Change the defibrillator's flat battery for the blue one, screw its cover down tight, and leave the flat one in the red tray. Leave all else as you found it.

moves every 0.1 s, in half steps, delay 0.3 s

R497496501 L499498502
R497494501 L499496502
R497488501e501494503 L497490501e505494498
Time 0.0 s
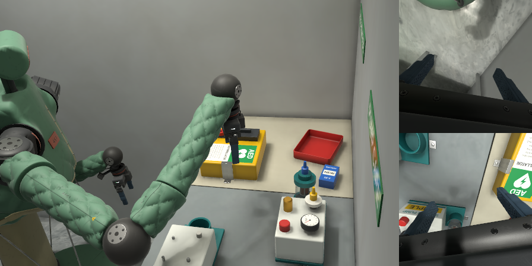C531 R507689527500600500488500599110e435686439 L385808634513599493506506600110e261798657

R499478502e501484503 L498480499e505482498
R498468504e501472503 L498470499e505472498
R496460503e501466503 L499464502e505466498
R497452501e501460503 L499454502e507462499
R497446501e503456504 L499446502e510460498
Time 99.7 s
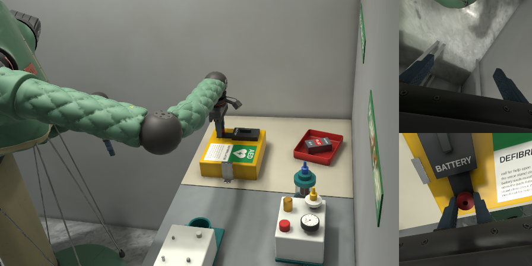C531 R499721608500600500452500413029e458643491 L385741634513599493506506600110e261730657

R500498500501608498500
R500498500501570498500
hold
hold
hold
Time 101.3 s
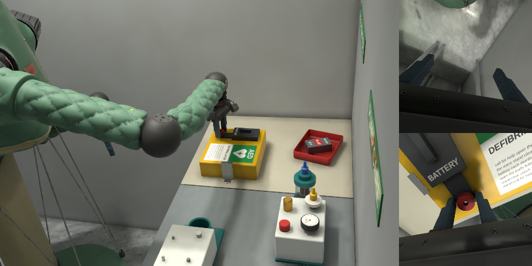C531 R499721608500600500465500406038e459641491 L385741634513599493506506600110e261730657

R498496499500386500500
R498496499501386498500
R497498501500382500500
R497498501500386500500e506482510
R497496501500384500500
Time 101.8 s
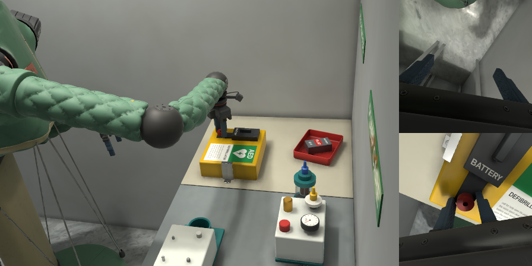C531 R499721608500600500563500422038e460636492 L385741634513599493506506600110e261730657

R498496499500384500500
R497496501500384500500
R497498501500386500500
R497496501500386500500e506484512
R498496499500384500500
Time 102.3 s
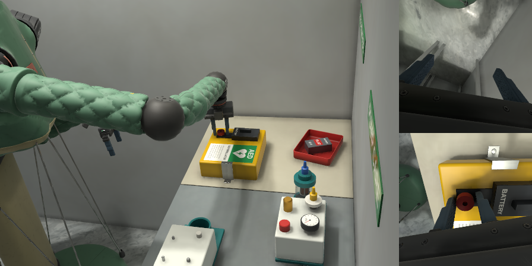C531 R499721608500600500599500514038e462631493 L385741634513599493506506600110e261730657

R500496500500382500500
R497498501500386500500
R497496501500386500500
R498498499500386500500
R498498499500384500500e505490513
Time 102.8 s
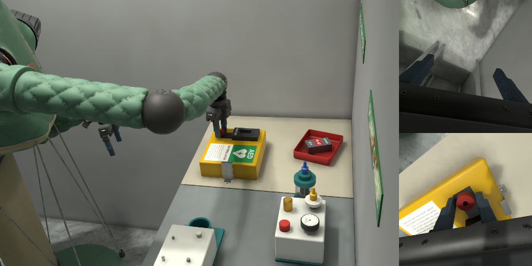C531 R499721608500600500538500592038e462627494 L385741634513599493506506600110e261730657

R497496501500384500500
R497496501500392500500
R498498499500428500500
hold
hold
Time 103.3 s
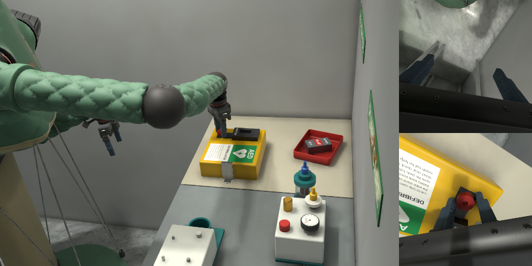C531 R499721608500600500442500581038e463624495 L385741634513599493506506600110e261730657

hold
R497496501500506500462
R497496501500518500500
R497498501500554500500
R498498499498592499500e500510504
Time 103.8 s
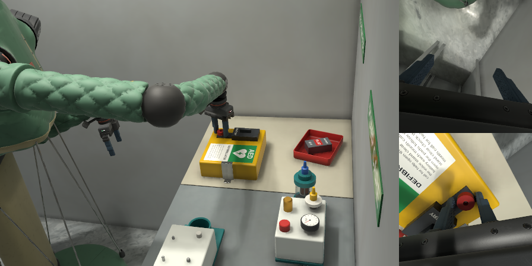C531 R499721608500600500426500567038e463623495 L385741634513599493506506600110e261730657

R498498499498612499500
R498498499500616500500
R497498501500614500500
R497498501500614500500e498518504
R497498501500616500500
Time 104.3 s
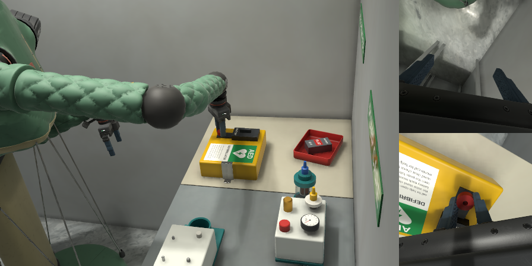C531 R499721608500600500484500599028e463626494 L385741634513599493506506600110e261730657

R497498501500616500500
R497498501500616500500
R497498501500616500500e498516504
R499498502500614500500
R499498502500616500500
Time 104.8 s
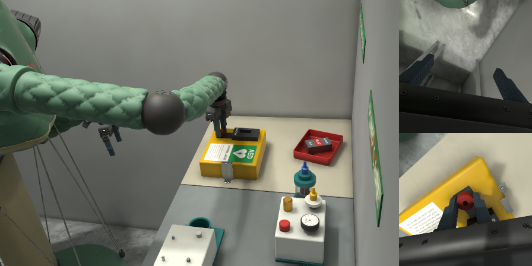C531 R499721608500600500576500565028e462630493 L385741634513599493506506600110e261730657

R499498502500614500500
R499498502500614500500
R499498502502616501500e496522503
R499496502502616501500
R501496503500616500500
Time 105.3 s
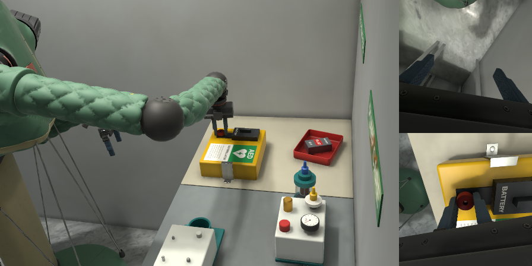C531 R499721608500600500595500468028e461634493 L385741634513599493506506600110e261730657

R501496503500614500500
R501496503501614498500
R501496503501618498500e495522502
R497496501500500500500
hold
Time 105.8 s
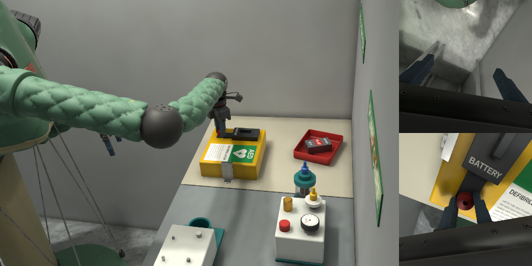C531 R499721608499600500522500403028e459639492 L385741634513599493506506600110e261730657

hold
hold
hold
R496498500500504500500
R496498500500526500500
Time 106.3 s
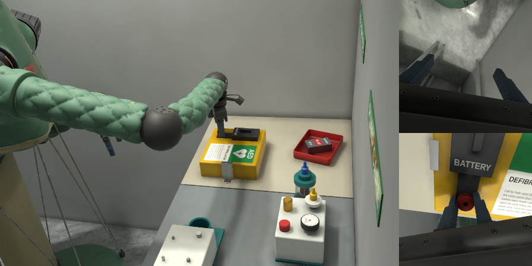C531 R499721608500600500512500401028e459639492 L385741634513599493506506600110e261730657

R496498500500552500500
R496498500500562500500
R497498501500560500500
R497498501500548500500
R497498501500538500500
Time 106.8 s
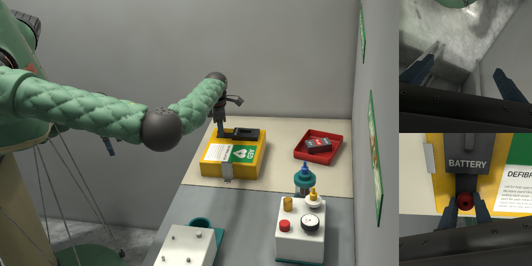C531 R499721608500600500489500401028e459641491 L385741634513599493506506600110e261730657

R497498501500522500500
hold
R500498500500506500500
hold
hold
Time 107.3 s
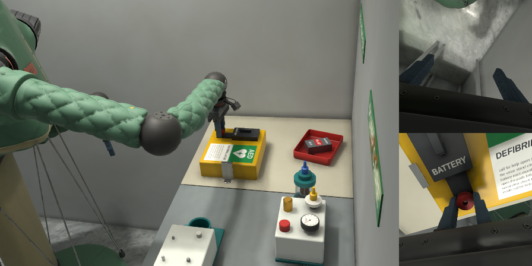C531 R498721608500600500460500408028e458642491 L385741634513599493506506600110e261730657

R498498499500504500528
hold
hold
hold
R497494501
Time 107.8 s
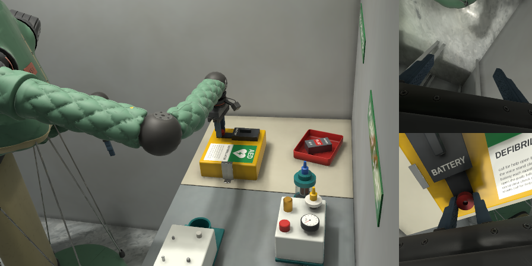C531 R499721608500600500459500409043e458643491 L385741634513599493506506600110e261730657

R497482501
R498464499
R493438492502498496500
R487418481504496491500
R476422458509490482500
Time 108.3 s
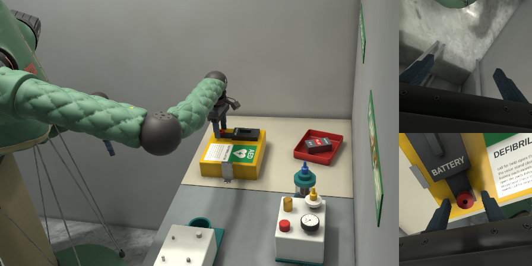C531 R499718608500600500458500409056e458641491 L385741634513599493506506600110e261730657

R464442436510486474500
R456460424512484470500
R455466421513484468500e449484389
R458474425510484469500e446484395
R462474431509486471500
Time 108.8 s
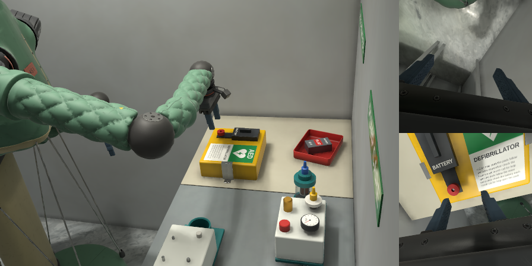C531 R492702596517598508468513406056e452634470 L385741634513599493506506600110e261730657

R470480451506490478500
R481486471502494486500
R490494489502496492500
R495496497
hold
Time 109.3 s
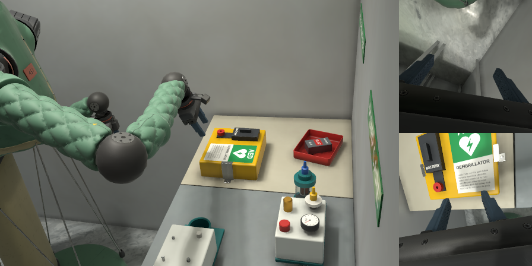C531 R484697581537591518483526405056e440631449 L385741634513599493506506600110e261731657

hold
hold
hold
hold
hold
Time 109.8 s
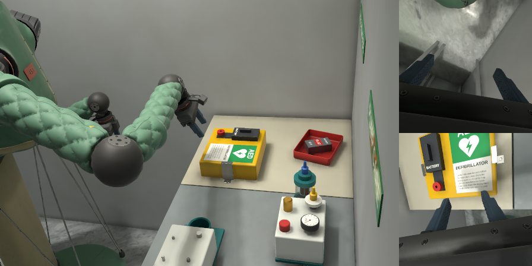C531 R483697580538591519483526405056e439631448 L385741634513599493506506600110e261731657

hold
hold
hold
hold
hold
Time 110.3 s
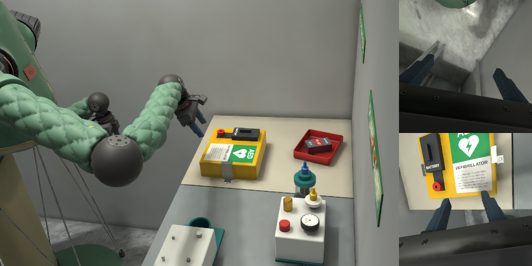C531 R483697580538591519483526405056e439631448 L385741634513599493506506600110e261731657

done
